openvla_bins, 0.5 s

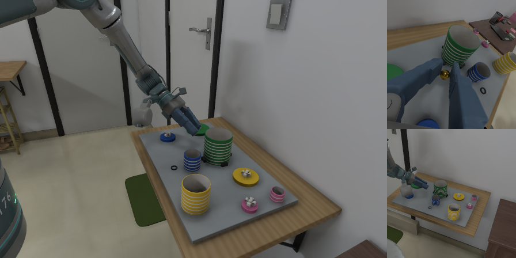R 3 6 823, 68 73 -10, -46 31 -83, 20. Camera 477, 4 -88 -46

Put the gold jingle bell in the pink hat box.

174 108 62 127 129 125 34
